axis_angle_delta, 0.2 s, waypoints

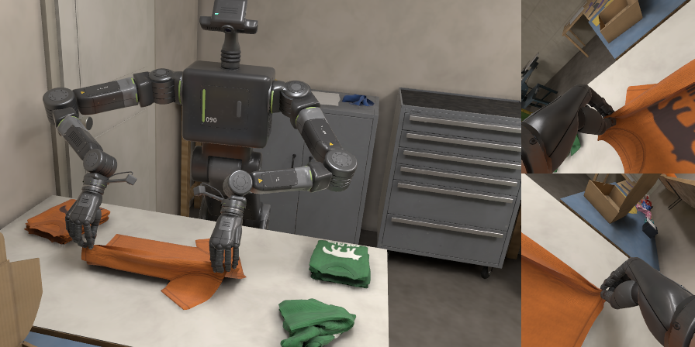R 501 -279 847, 1 0 -100, 100 -8 1, 0, tips 16 39 124, 21 52 126, 3 50 126, -12 47 122, -28 49 110. L 530 88 846, 1 0 -100, -100 7 -1, 0, tips 15 -38 125, 21 -52 126, 5 -52 126, -12 -47 122, -28 -49 110. Base. Camera 1698 307 1590, -92 -10 -37, -13 99 7

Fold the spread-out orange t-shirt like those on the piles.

right position: 0.8 0.3 3.4; rotation: -0.28 -0.96 0.00 1.5; thumb: 0.4 3.3 -1.7; index: -0.2 -2.1 -1.0; middle: 0.2 -0.9 -0.6; ring: 0.0 0.0 0.0; little: 0.0 0.0 0.0
left position: 0.9 0.2 3.4; rotation: 0.06 -1.00 0.00 1.4; thumb: 0.5 -3.7 -1.9; index: -0.2 2.1 -1.0; middle: 0.0 1.1 -0.5; ring: 0.0 0.0 0.0; little: 0.0 0.0 0.0
